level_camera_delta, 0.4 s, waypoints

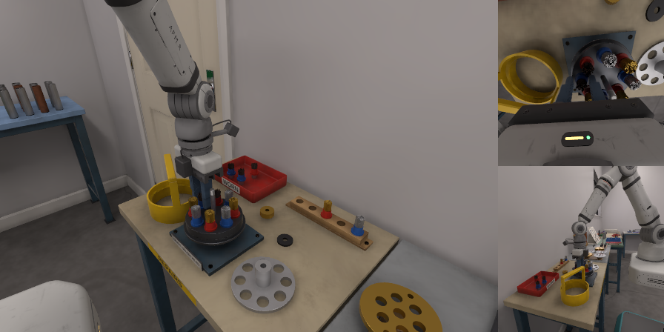R -109 358 515, 0 100 1, 67 0 -74, 31. Base. Camera 1243, -1 47 88, 100 1 0

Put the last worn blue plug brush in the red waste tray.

R500500500500500500482
